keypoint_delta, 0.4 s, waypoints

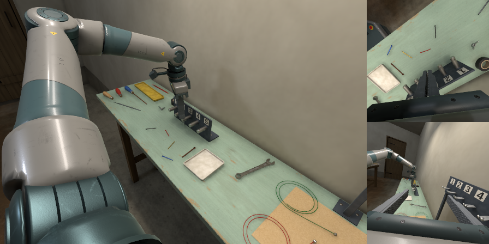R 408 197 94, -34 11 93, 93 -12 35, 128. L -8 450 666, 9 100 3, -23 -1 97, 4. Camera 537, 0 59 81, 100 0 0

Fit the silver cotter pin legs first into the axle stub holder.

R500500500500500501500500501 L500506500502501496500501505
